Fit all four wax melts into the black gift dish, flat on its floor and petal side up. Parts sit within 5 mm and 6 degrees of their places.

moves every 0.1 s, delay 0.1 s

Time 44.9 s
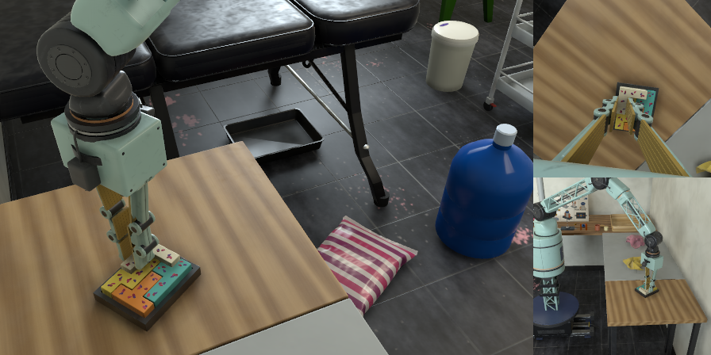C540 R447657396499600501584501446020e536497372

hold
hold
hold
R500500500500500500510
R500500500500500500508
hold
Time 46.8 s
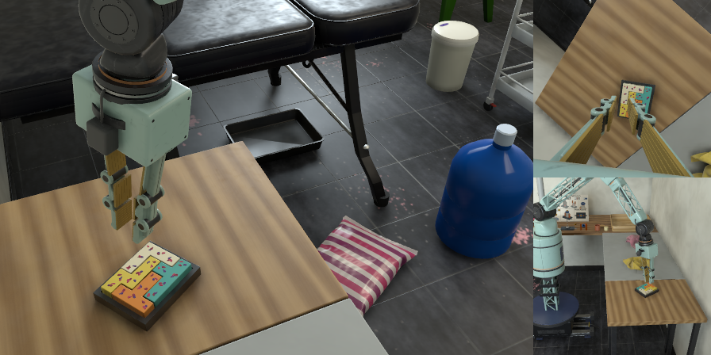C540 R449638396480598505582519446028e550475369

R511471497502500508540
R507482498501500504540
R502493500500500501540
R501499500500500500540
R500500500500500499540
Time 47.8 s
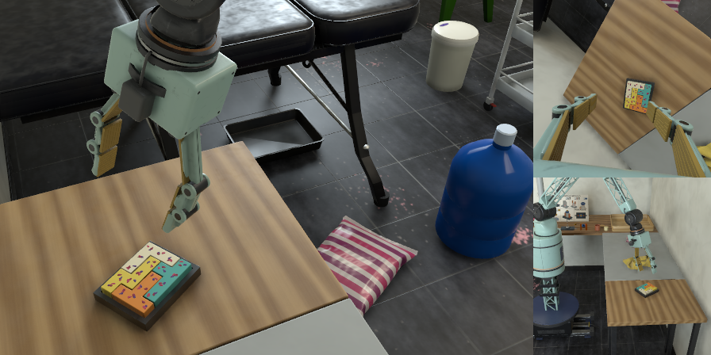C540 R454625394467594508578533447126e562460366

R500500500500500500536
hold
hold
hold
hold
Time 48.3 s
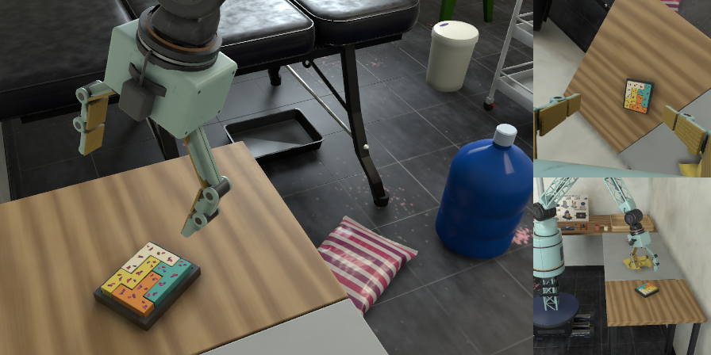C540 R454624394467594508578533447176e562460366

hold
hold
hold
hold
hold
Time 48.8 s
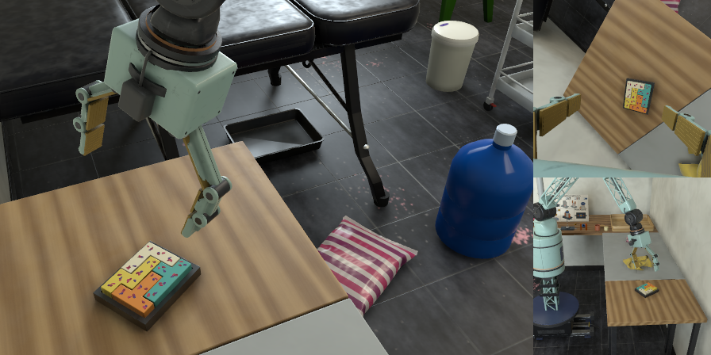C540 R454624394467594508578533447176e562460366

hold
hold
hold
hold
hold
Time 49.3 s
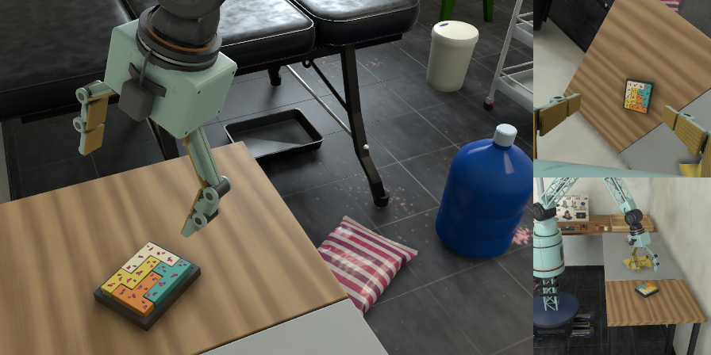C540 R454624394467594508578533447176e562460366

done
